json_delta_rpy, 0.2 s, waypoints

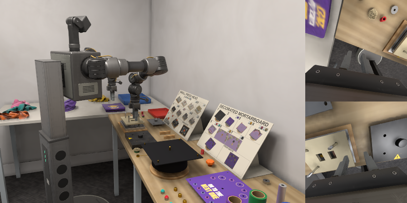R 414 -116 109, 0 1 -100, -35 -94 -1, 46. L 468 291 167, 0 0 -100, -20 -98 0, 28. Base. Camera -511 -1412 611, 62 75 -23, 77 -64 1

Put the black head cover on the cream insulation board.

{"right": {"position": {"x": -29.0, "y": -67.6, "z": -0.9}, "rotation": {"roll": -0.2, "pitch": 0.4, "yaw": 0.0}}, "left": {"position": {"x": 0.0, "y": 0.8, "z": -0.6}}}
